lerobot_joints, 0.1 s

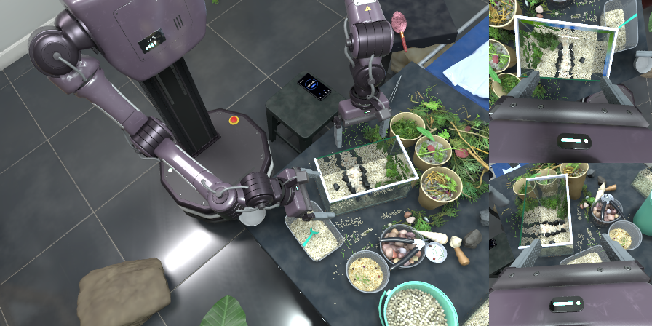R joints 27 -9 -4 69 -58 -51 3, 609 69 213, 33 66 -67, 89 -45 0, 107. L joints 86 53 -98 89 -62 -1 100, 566 250 237, 22 -18 -96, -44 -90 7, 110. Torso joints 684. Camera 857 -195 1155, -43 16 -89, 62 77 -16
{"right_j1.pos": 26.9, "right_j2.pos": -9.4, "right_j3.pos": -4.1, "right_j4.pos": 69.0, "right_j5.pos": -57.8, "right_j6.pos": -51.2, "right_j7.pos": 2.6, "right_grip.pos": 98, "left_j1.pos": 85.7, "left_j2.pos": 53.0, "left_j3.pos": -97.7, "left_j4.pos": 89.4, "left_j5.pos": -62.3, "left_j6.pos": -1.5, "left_j7.pos": 100.0, "left_grip.pos": 100, "t1.pos": 683.8}

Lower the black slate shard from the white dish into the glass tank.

{"right_j1.pos": 26.6, "right_j2.pos": -9.2, "right_j3.pos": -2.6, "right_j4.pos": 70.6, "right_j5.pos": -60.7, "right_j6.pos": -52.0, "right_j7.pos": 4.4, "right_grip.pos": 100, "left_j1.pos": 85.7, "left_j2.pos": 53.0, "left_j3.pos": -97.7, "left_j4.pos": 89.3, "left_j5.pos": -62.3, "left_j6.pos": -1.4, "left_j7.pos": 100.0, "left_grip.pos": 100, "t1.pos": 683.7}
